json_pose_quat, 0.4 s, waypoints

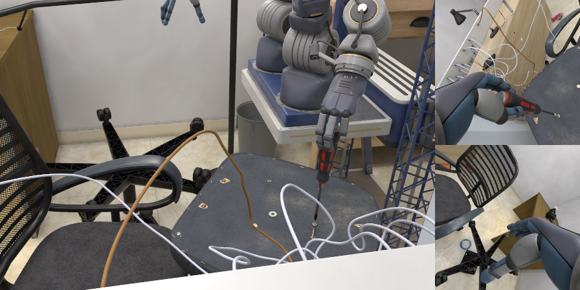R 521 7 951, 0 0 -100, 100 0 0, 81, tips 13 -10 103, 18 89 104, 3 90 105, -11 90 102. L 334 586 891, 2 3 -100, -61 -79 -4, 22, tips 13 -20 104, 20 -54 105, 6 -55 105, -8 -36 47. Camera 651 1224 1289, -16 -84 -51, -98 18 1
{"right": {"position": [0.521, 0.007, 0.951], "rotation": [0.000, -0.707, -0.707, 0.001], "gripper": 0.081, "thumb": [0.013, -0.010, 0.103], "index": [0.018, 0.089, 0.104], "middle": [0.003, 0.090, 0.105], "ring": [-0.011, 0.090, 0.102]}, "left": {"position": [0.334, 0.586, 0.891], "rotation": [0.017, -0.946, 0.323, -0.005], "gripper": 0.022, "thumb": [0.013, -0.020, 0.104], "index": [0.020, -0.054, 0.105], "middle": [0.006, -0.055, 0.105], "ring": [-0.008, -0.036, 0.047]}}

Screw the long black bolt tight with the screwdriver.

{"right": {"rotation": [0.000, -0.707, -0.707, 0.000]}, "left": {"position": [0.334, 0.588, 0.887], "gripper": 0.007, "thumb": [0.015, -0.042, 0.097], "index": [0.019, -0.045, 0.102], "middle": [0.005, -0.041, 0.099]}}
